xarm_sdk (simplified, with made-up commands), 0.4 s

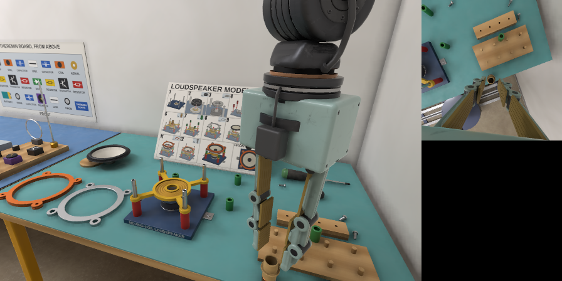R 401 -584 91, 0 0 -100, -50 -87 0, 40. Camera 95 -565 375, 89 27 -36, 30 -95 2
arm.set_servo_cartesian([400.8, -584.0, 91.3, -179.8, 0.0, -29.9])
arm.set_gripper_position(192)

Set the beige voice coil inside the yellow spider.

arm.set_servo_cartesian([402.7, -581.5, 70.4, -180.0, 0.0, -29.9])
